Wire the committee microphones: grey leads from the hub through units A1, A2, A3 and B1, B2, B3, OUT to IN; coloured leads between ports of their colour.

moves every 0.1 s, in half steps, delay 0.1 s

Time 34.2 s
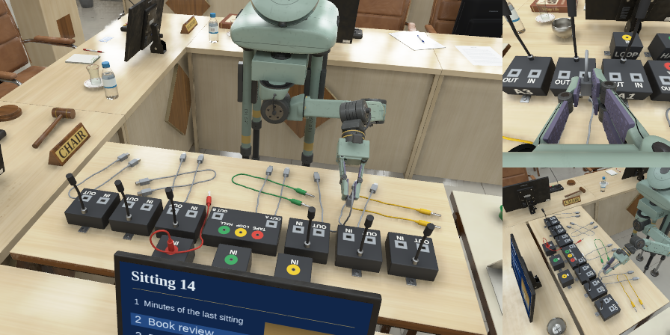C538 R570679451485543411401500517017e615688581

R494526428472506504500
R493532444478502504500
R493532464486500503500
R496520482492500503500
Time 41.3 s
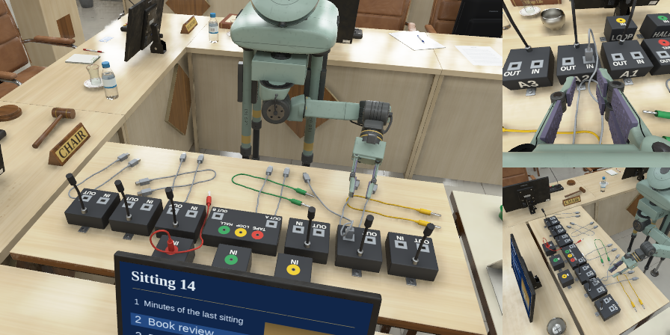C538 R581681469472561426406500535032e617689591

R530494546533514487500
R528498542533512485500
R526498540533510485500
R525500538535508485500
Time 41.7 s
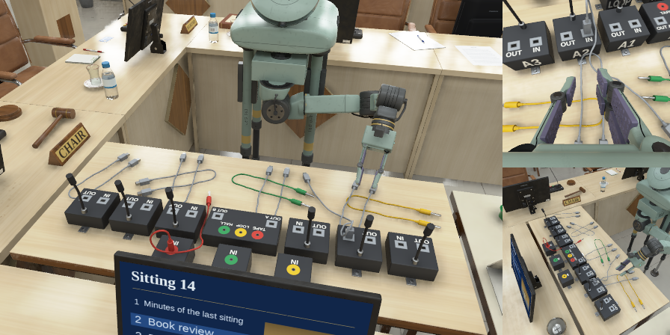C538 R586680477473577443409500542032e615678590

R523502534535506483500
R523502532533504483500
R521502532533504483500
R521504530533504483500
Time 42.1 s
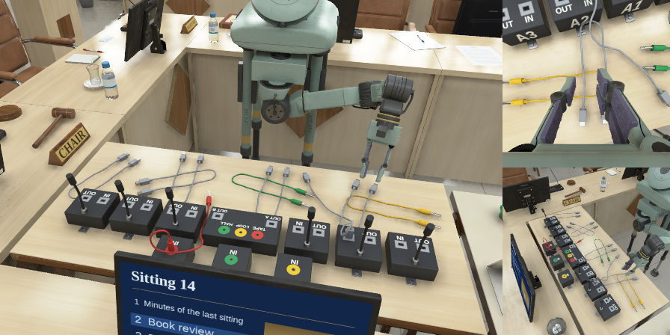C538 R592681485483593468411500546032e612667586

R521504530533504483500
R521504528531504483500
R521504530530504481500
R521502530532504481500
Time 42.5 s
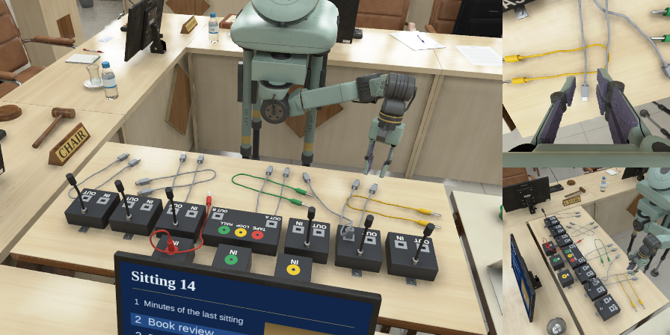C538 R596682491493599487413500549032e608659581

R520500526529504483500
R516500523525504486500e486486475
R512502519519502488500e490494481
R507502511513502491500
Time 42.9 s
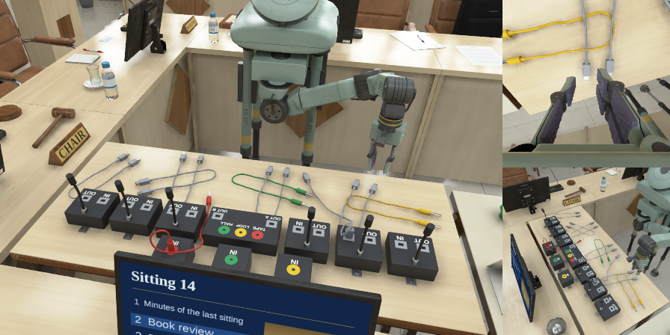C538 R599682496503600506414500551032e605655576

hold
hold
hold
R498516496506498497500
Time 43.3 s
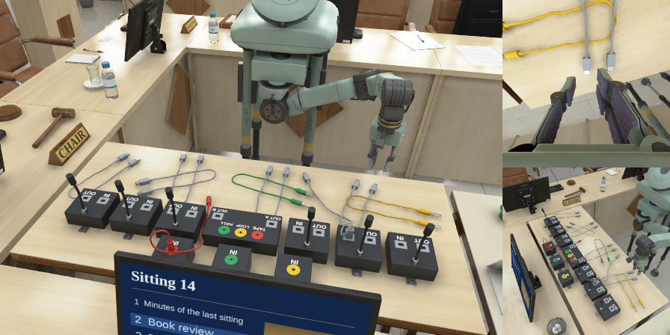C538 R600682497505599509414500551032e604654575

R495534492511498493500e492500483
R493552489515500491500e490502475
R493560491517500488500e491510469
R493566493515500491500e496516474
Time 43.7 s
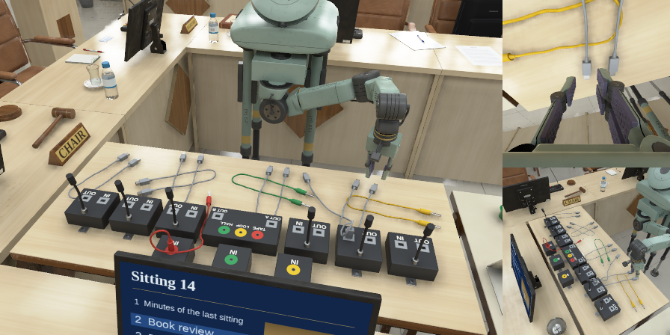C538 R598694495512597521414500551032e602656570

R496564496512500495500
R500550500506500497500
R500536500502500498468
R500520500
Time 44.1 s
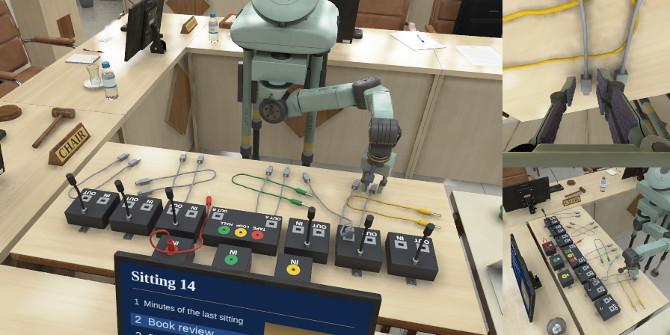C538 R598704494514596525414500551030e603659567

hold
R502504500
hold
hold
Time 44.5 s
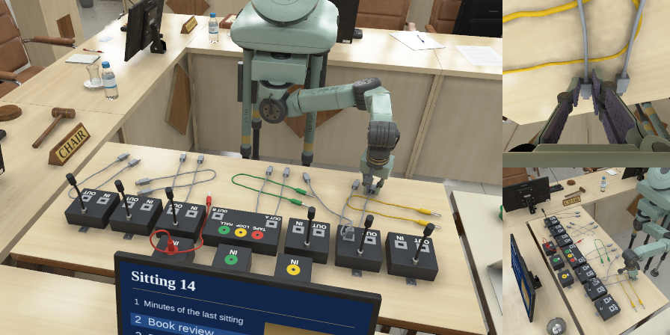C538 R598704494514596525414500551018e603660567

hold
hold
R502486500494498503500
R502466498487496507500
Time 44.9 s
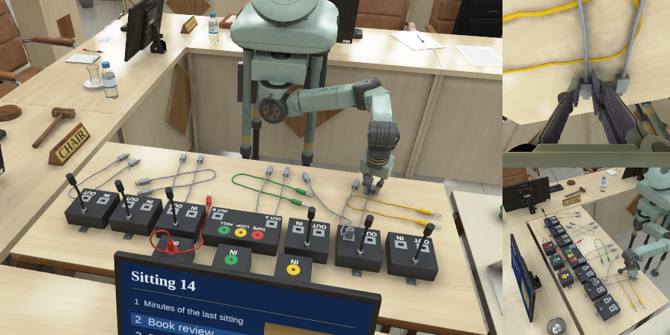C538 R598703494514596523414500550017e603659568

R500442498479496512500
R499434492475496514500
R500438482471494517500
R501452470469492517500
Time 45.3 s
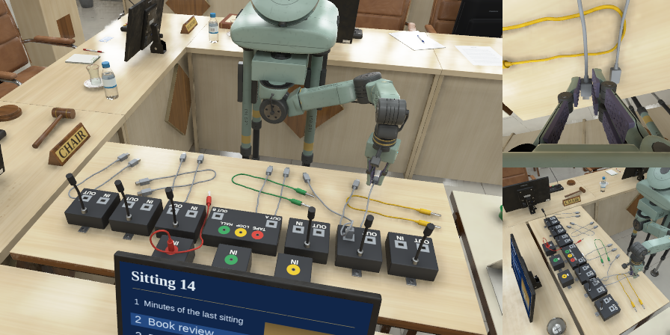C538 R598689491502600503411500546017e605657574

R503466460467492517500
R504478451465492517500
R505484447465490517500
R505484447465490515500
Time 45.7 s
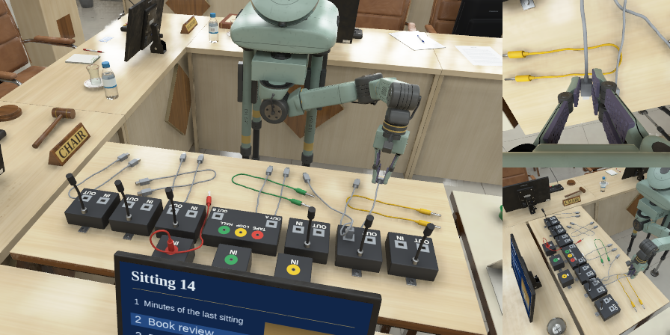C538 R599684481490597478408499540017e607660577

R503484448465492513500
R503486448465492513500
R503488448465490513500
R505488447463490513500
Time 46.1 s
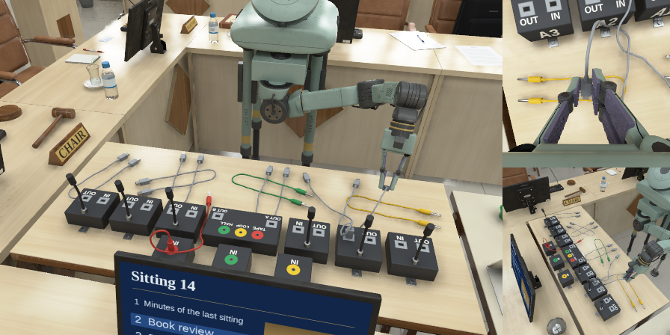C538 R600681470483587454406500534017e610666579

R505488447465492513500
R503490446463492513500
R503492446465490511500
R505494447463490509500
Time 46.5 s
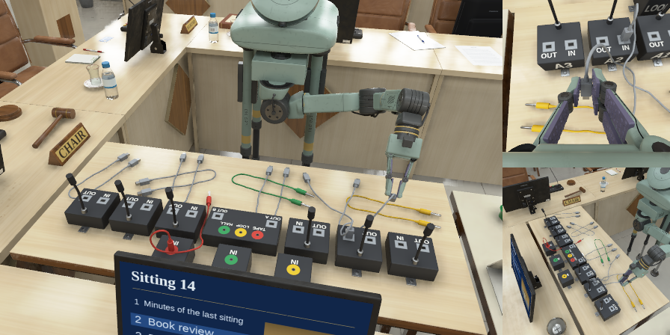C538 R601679458480570432404500528017e613675580

R505494447463490509500
R505496447465490509500
R503500446465492509500
R501504446465494509500
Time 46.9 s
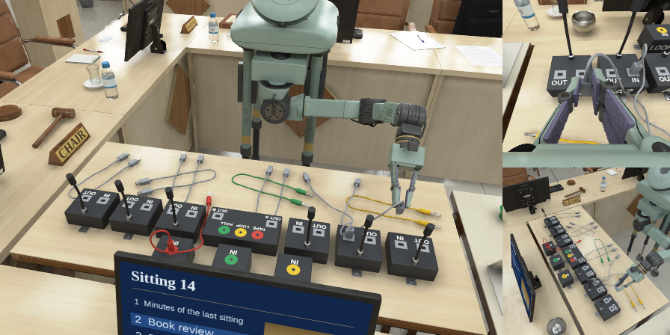C538 R602678448481551416402500522017e614686580

R499516446468494507500
R495526448472494504500
R494530456478496504500
R495528466484500503500
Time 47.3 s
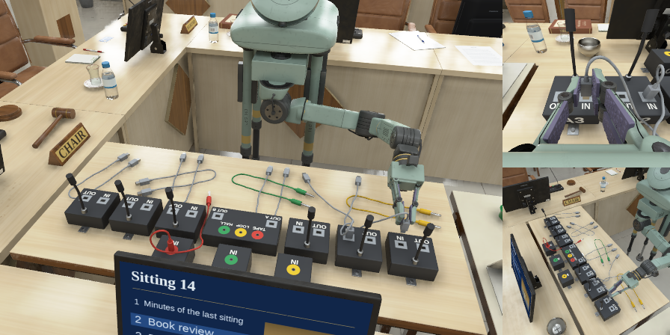C538 R601683437482532407402500519017e613698577

R496518482
R497506494498500500500
hold
R500500500
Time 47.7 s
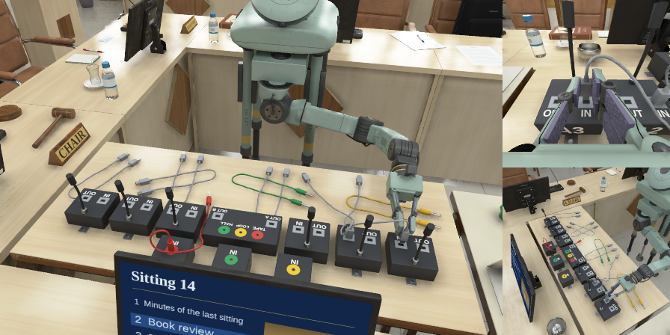C538 R601685434482529406402500519017e613701576

R500502500
R500504500
R500508500502500502500
R500510500
R500510500
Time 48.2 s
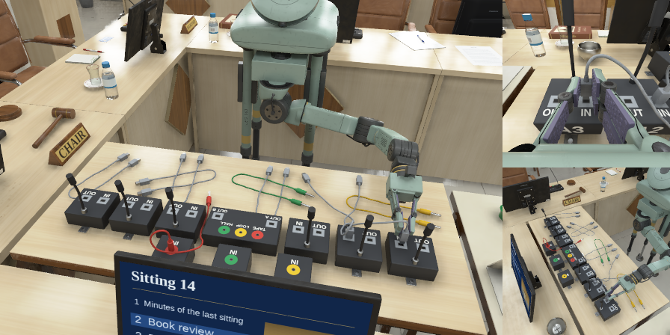C538 R601686434482529406402499519017e613701576

R500512500
R500512500
R500512500
R500514500
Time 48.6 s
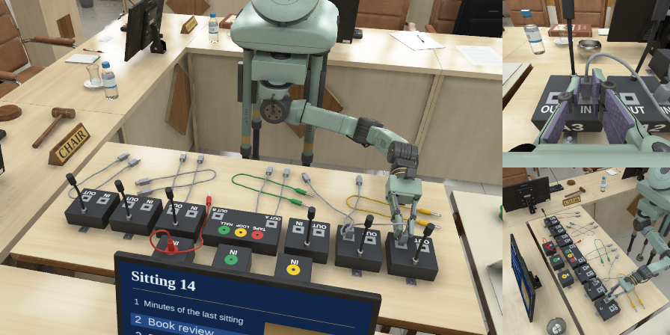C538 R601688434482529406402499519017e613703576

R500518500
R500522498504500500500
R500520498506500499500
R500524498508500499500
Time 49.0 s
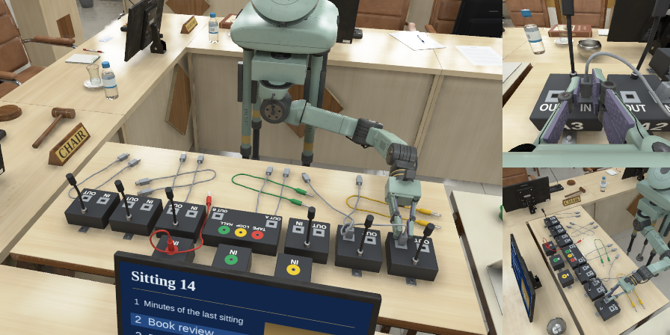C538 R601689434482529406402499519017e613704576

R500528498508500499500
R500532498510500499500
R500536496
R500536496510500499500
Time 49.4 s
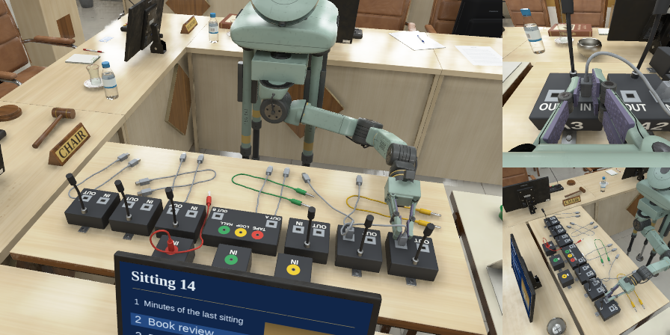C538 R601690434482530406402499519017e613704576

R500536496
R500542496512500499500
R500546496514500499500
R499550494
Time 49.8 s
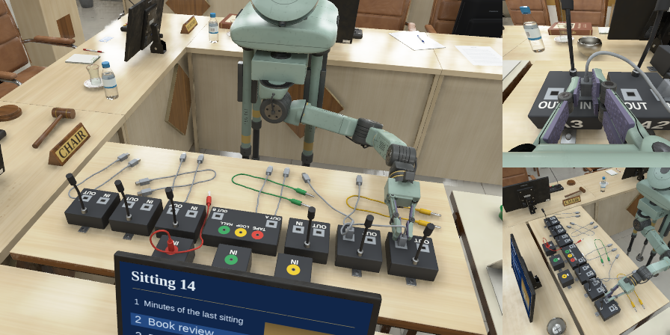C538 R601690435482530406402499518017e612704576

R502506496500500500500
hold
hold
hold
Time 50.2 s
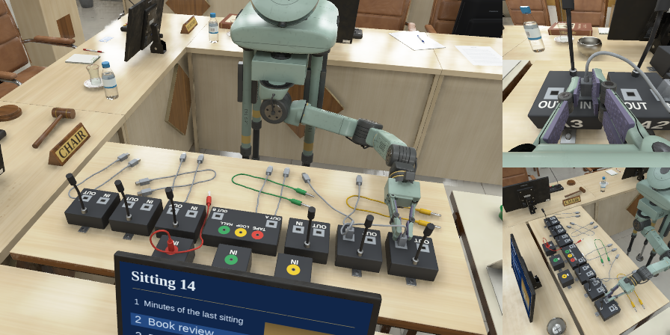C538 R601690435482529406402499519017e613704577

hold
hold
R500508496
hold
R500510496
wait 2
R500502496
R500498496502500500515
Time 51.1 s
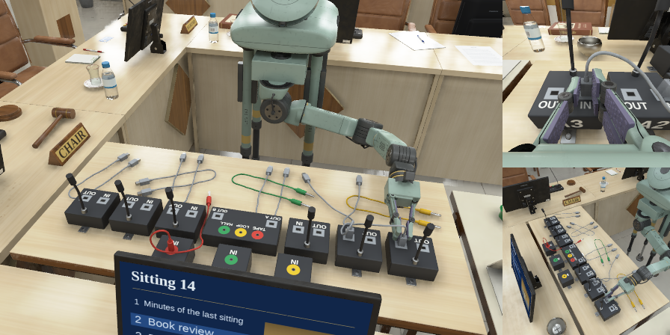C538 R601690435482530406402499518017e613704577

hold
hold
hold
R500500504
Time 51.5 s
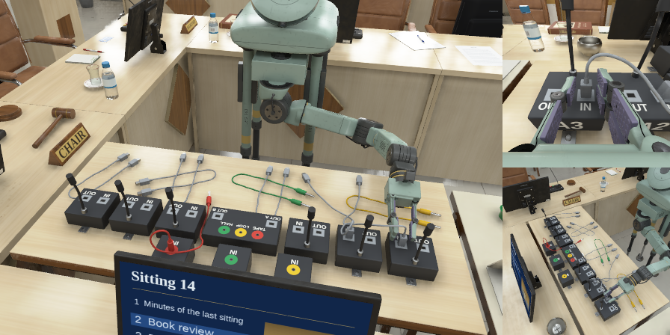C538 R601690434482530406402499519032e612703576

R504494520
R509484539502500500500
R511474561508500497500
R508470574514502497500
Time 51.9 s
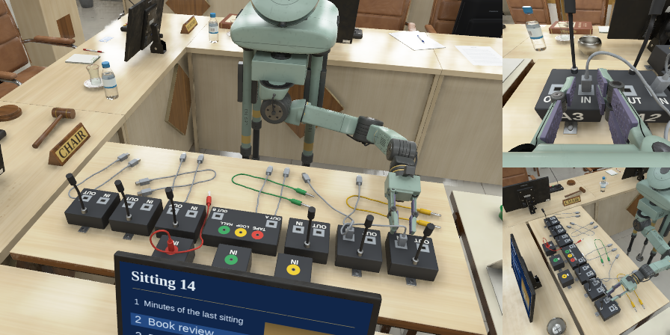C538 R602687442482533407402499518032e615702583

R502474574524502496500
R496480569534502495500
R489486563538502493500
R489490559538504493500
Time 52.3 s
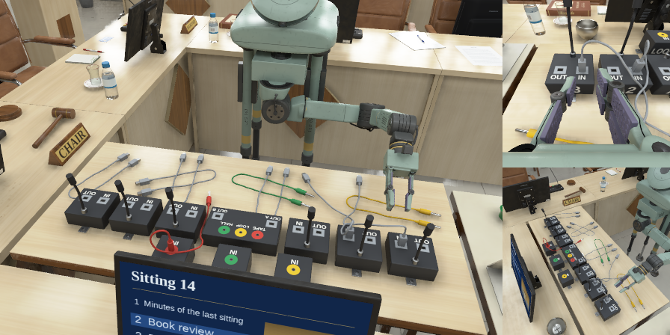C538 R602683457483552416402499519032e617689590

R489490557537504491500
R491490557539502491500
R489490559540502493500
R489492559540504493500
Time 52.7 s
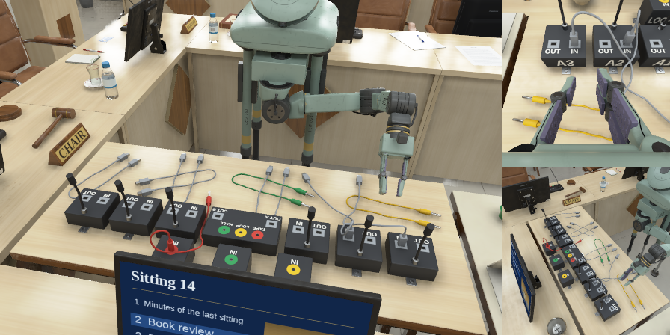C538 R599680471486576437402499521032e615675591

R489496559539504491500
R489498557537502491500
R489498557537502491500
R489500559539502491500
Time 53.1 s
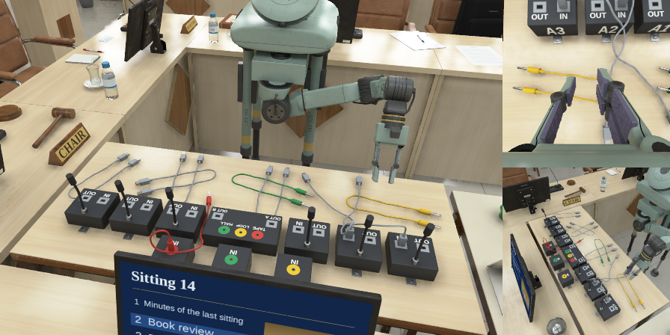C538 R597680482490589456403500522032e612664590

R489504561539502491500
R489506559539502491500
R489506559539502491500e484472481
R491506559537502491500e492492477
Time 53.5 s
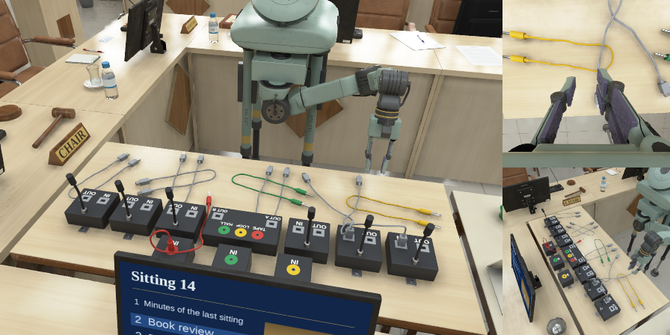C538 R595681495496599484403500524032e608656588

R491506555536502493500e494498476
R490506547532502493500e494500478
R493504535524502494500e495498484
R496502522516502497500
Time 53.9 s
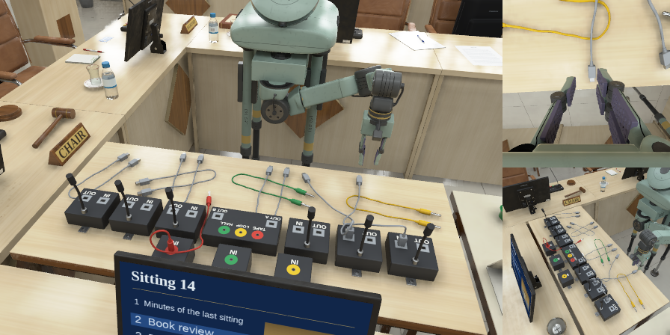C538 R593682506502600507403500525032e607655584

R499502512
hold
R500500500502500500500
hold
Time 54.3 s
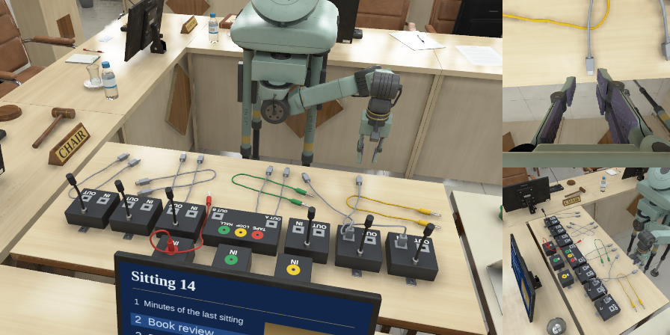C538 R593682507502600509403500526032e607655584

hold
R496516496504496498500
R491536491510494497500
R489554487514494497500
